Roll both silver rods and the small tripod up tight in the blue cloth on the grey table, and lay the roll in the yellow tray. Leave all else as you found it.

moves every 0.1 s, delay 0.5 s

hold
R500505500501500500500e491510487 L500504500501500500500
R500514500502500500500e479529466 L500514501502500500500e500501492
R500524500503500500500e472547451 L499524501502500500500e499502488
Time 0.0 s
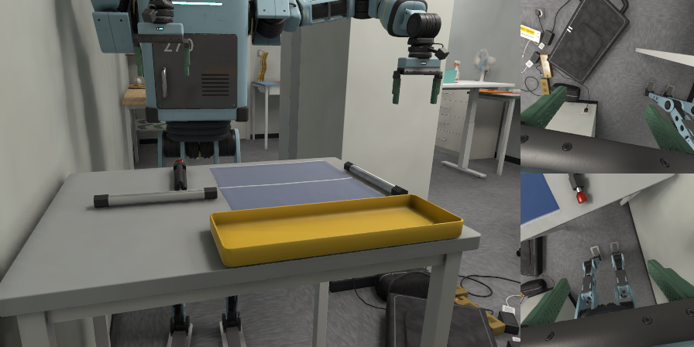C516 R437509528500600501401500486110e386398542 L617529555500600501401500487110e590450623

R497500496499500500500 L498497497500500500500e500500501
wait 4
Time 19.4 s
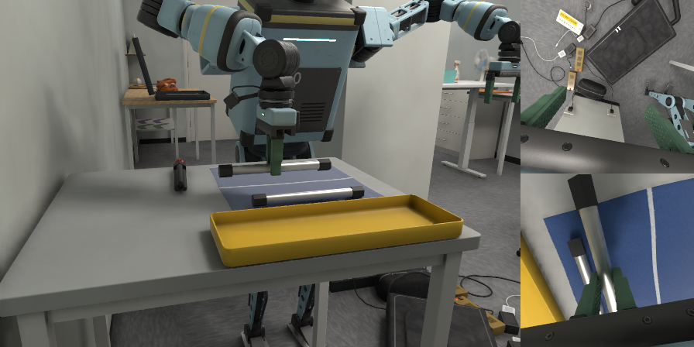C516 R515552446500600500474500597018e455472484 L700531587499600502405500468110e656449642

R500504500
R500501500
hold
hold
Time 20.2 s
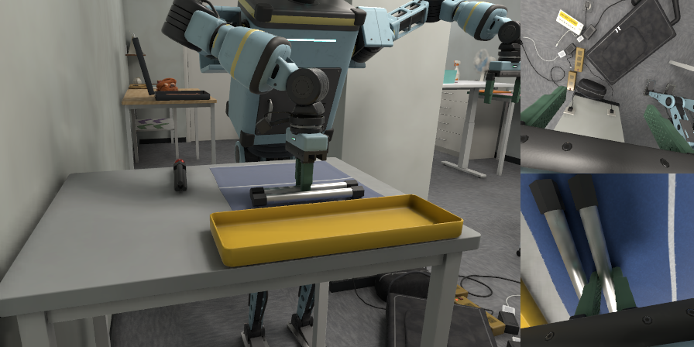C516 R525564448500600500474500597018e462479483 L700531587499600501405499468110e656449642

L500500500500500500460
L500500500500500500472
hold
hold
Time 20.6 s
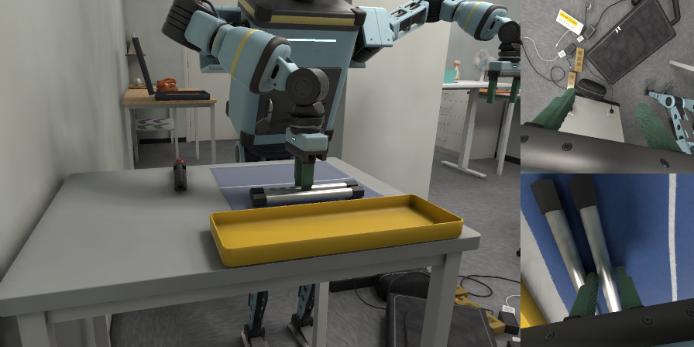C516 R525564448500600500474500597026e462479483 L700531587499600501405500468072e656449642

R500498500 L499501499
R500491500 L496507494500501500500
R499482501500499500500 L492516487
R494472503500496500500 L487527479500502500500
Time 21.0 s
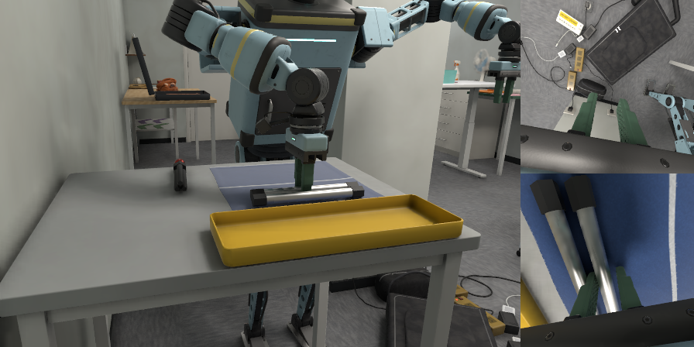C516 R525564448500600500474500597026e462479483 L700531587499600501405500468029e656449642

R487468505500492500500 L482535471499502500500
R478479508500487500500 L479536467499502499500
R473493512500483500500 L476534464498502499500
R470501513501482500500e471495508 L473528461498502499500
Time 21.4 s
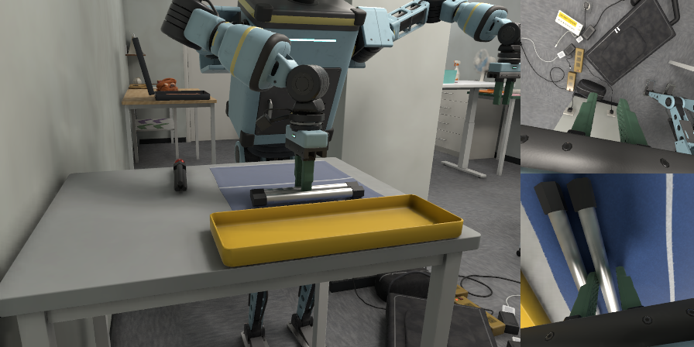C516 R524560448500600500474500596026e461477483 L699534584499600502405500468029e657451641

R470501513501482500500e471497509 L471520460497501499500
R470501513501481501500e471499510 L468513459496501499500
R469502513501481501500 L466508458495501499500
R470500512500482500500 L465502458495500498500
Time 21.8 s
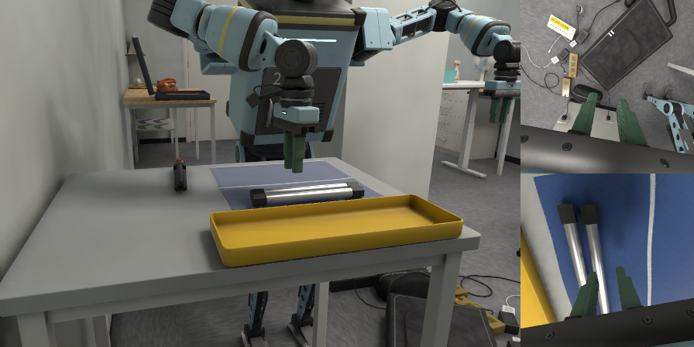C516 R518551451501600499460501592026e454472485 L692548573500600501404500471029e662458637

R470502513500482500500 L464500458495500498500
R470502513500482500500 L465497458495500499500
R470502513501482501500 L465496458495500499500
R470501513501481501500 L464495458495500498500
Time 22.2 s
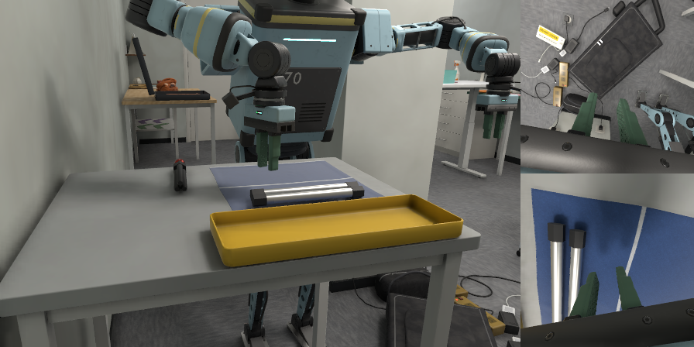C516 R503551457500600500434500575026e438471490 L677556553501600495404500474029e669479629

R470501513501481500500 L463495458495500498500
R470501513500482500500 L464495458495500499500
R470502513500482500500 L464495459495500499500
R470502513501482501500 L464495459495500499500
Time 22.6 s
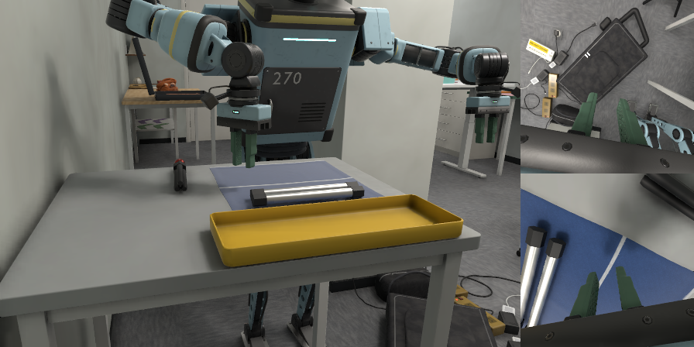C516 R490552463501600500416501554026e425473496 L662555535503599488404500474029e669506618

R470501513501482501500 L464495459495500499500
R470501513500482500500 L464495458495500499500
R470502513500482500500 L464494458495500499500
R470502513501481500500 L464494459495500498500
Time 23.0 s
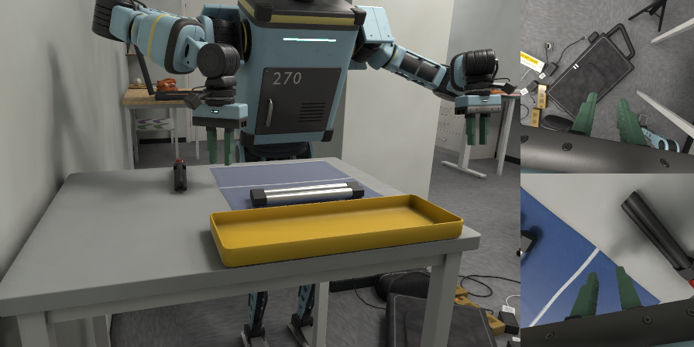C516 R477553468501600500404501528026e413476505 L646553517505598481404500474029e664520598

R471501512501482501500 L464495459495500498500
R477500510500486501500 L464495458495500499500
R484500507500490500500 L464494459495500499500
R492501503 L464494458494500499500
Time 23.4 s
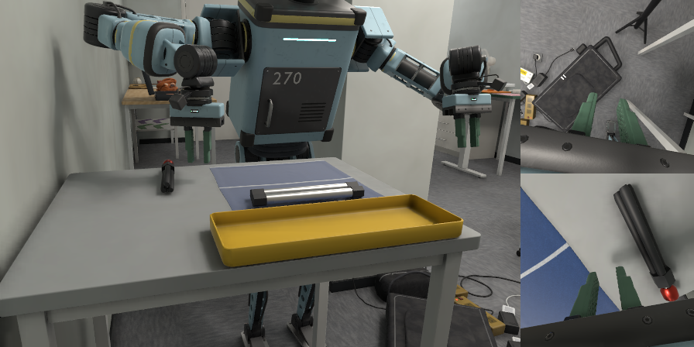C516 R464553474501600500400501502026e403480516 L631551499507596474404500474029e655526578

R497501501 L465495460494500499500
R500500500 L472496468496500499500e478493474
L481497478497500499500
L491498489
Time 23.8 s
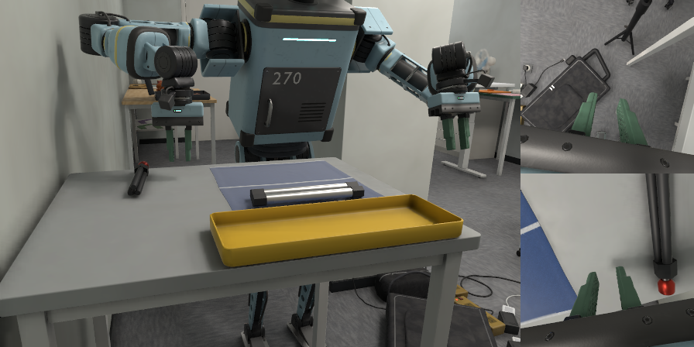C516 R455553477500600500402500482026e397483524 L617549483509594468404500473029e647527565

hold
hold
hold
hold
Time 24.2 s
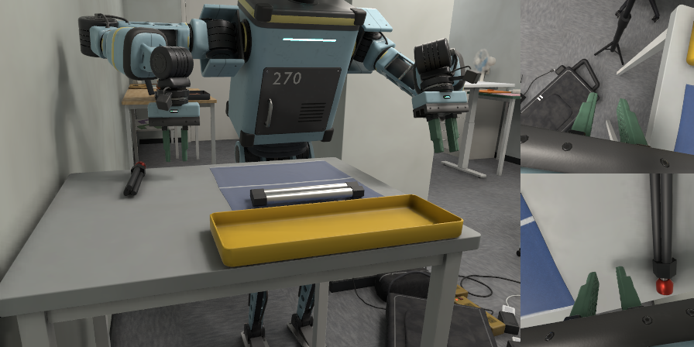C516 R454554478500600500402500479026e396484527 L603546467511592462404500473029e634525549

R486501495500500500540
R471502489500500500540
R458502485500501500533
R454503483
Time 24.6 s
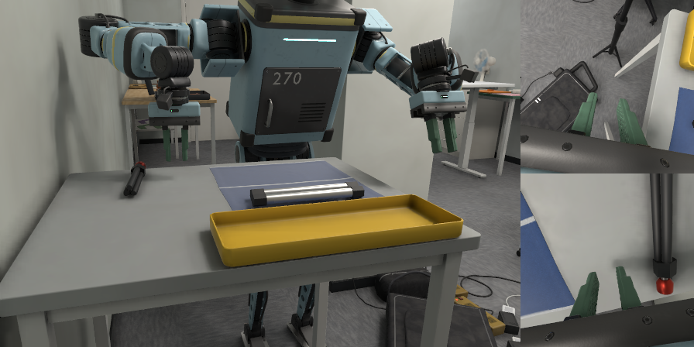C516 R454553478500600500402500479026e396484527 L603546466511591461404500473029e633525549

R463511486
R476520491500500501500
R488523496
R496520499
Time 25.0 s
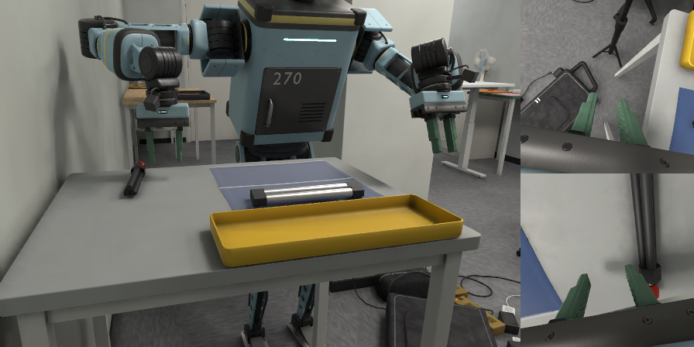C516 R443554474501600500402501480064e394486531 L603546466511591461404500473029e633525549

R500512500
hold
hold
hold
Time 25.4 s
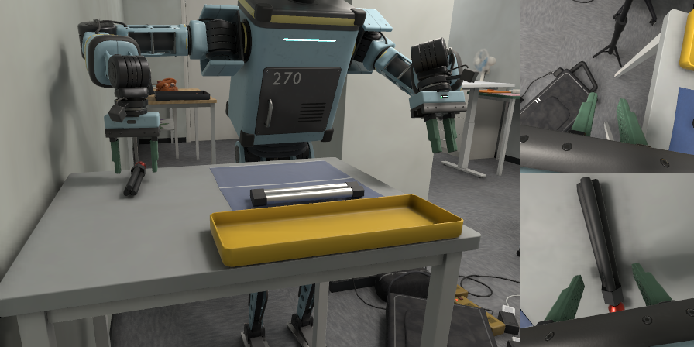C516 R432561469500600501402500480068e393487533 L603546466511591461404500473029e633525549

R500500500500500500460
R500500500500500500460
R500500500500500500460
R500500500500500500460
R500500500500500500466
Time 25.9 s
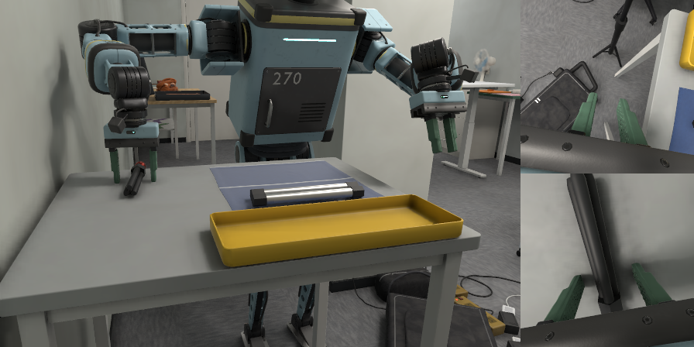C516 R432564469500600500402500480068e393487532 L603546466511591461404500473029e633525549

hold
R500495500
R500486500
R506476499500503500500
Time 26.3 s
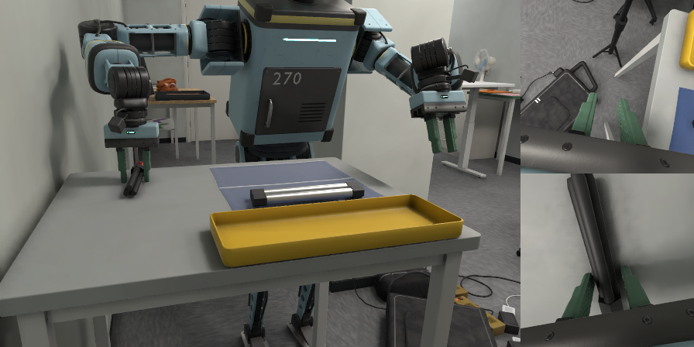C516 R432564469500600500402500480033e393487532 L603546466511591461404500473029e633525549

R516468498500507500500
R527472496500512500500
R535486495500516500500
R541497495500518500500
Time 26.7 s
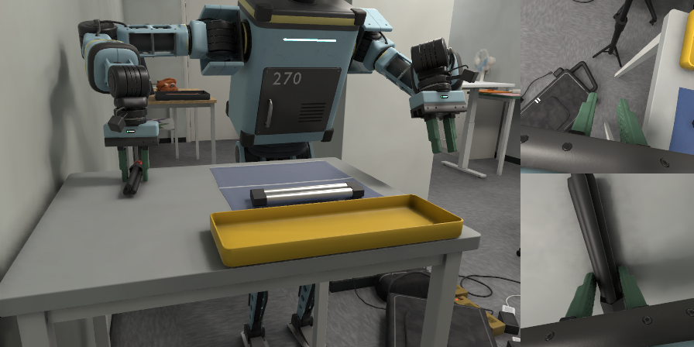C516 R432563469500600500402500480033e393487532 L603546466511591461404500473029e633525549

R542499495499519500500
R542499495499519499500
R542500495499519499500
R541500495500519499500e521489472
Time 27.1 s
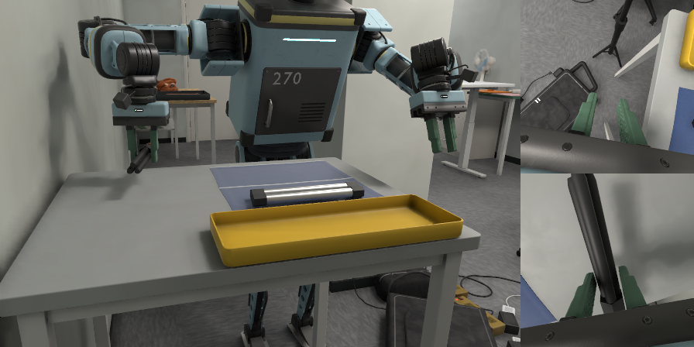C516 R442551468500600501400500497033e395485528 L603546466511591461404500473029e633525549

R541499495500519500500
R541498494499519500500
R542499495499519499500
R542500495500519499500
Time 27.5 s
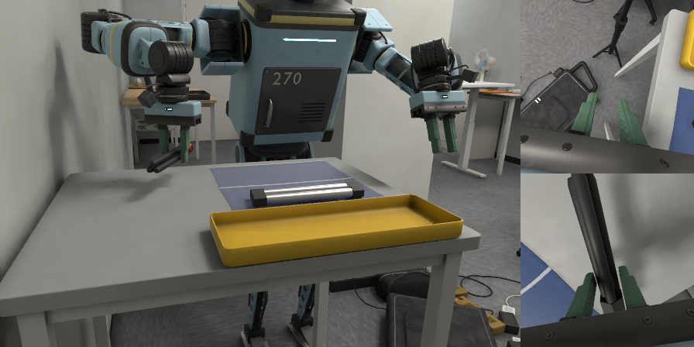C516 R460551466500600500403500525033e403482516 L603546466511591461404500473029e633525549

R542500495500519500500
R541499495499519500500
R541499495499519499500e534495479
R542499495499519499500e534495481
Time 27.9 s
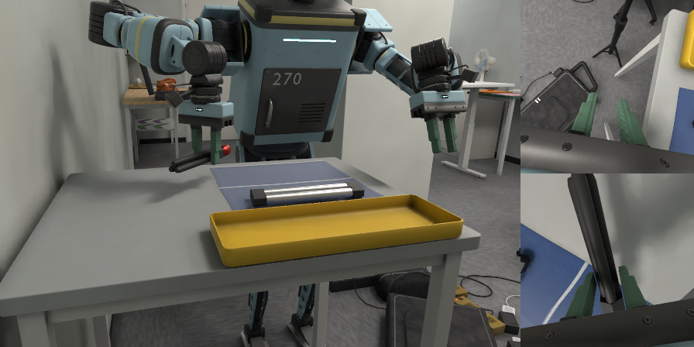C516 R475551465500600500412500548033e411478507 L603546466511591461404500473029e633525549

R542499495499519500500e536497482
R542500495500519500500e536498484
R541499495500519499500e537498486
R540502495499519499500e537499488
